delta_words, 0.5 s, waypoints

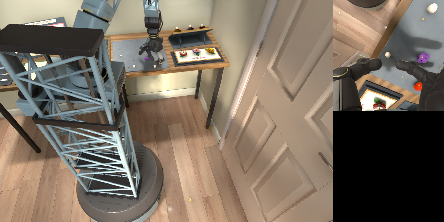R -74 842 1158, 0 100 1, -62 0 78, 29, tips 0 -27 158, 30 124 157, 0 26 160, -30 125 157. Camera 1691, 0 75 66, 100 0 0

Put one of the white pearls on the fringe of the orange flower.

R left 1 down 8 near 1 tipaway 0 close 1t500502500i500500500m500499500r500500500
